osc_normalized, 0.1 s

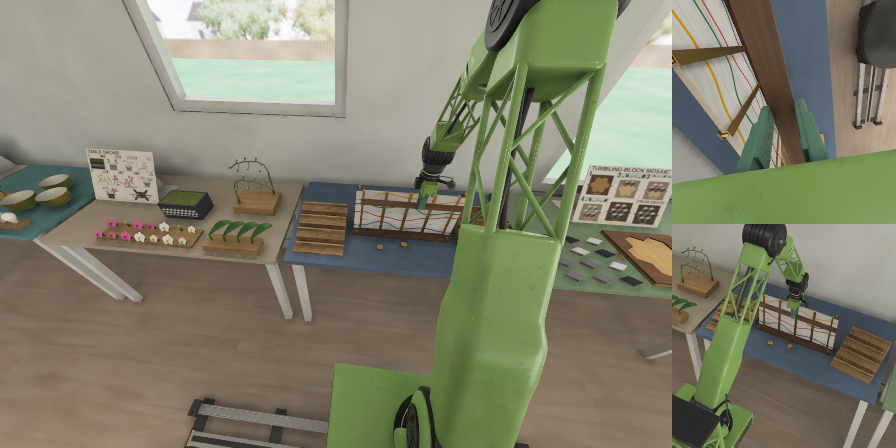R 763 -58 1000, 0 -1 -100, -100 2 0, 27. Base. Camera 21 204 1588, 71 8 -70, 11 -99 0

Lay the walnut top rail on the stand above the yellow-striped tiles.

[0.101, 0.023, 0.092, 0.000, 0.000, 0.000, 0.64, 0.000, 0.000, 0.000]
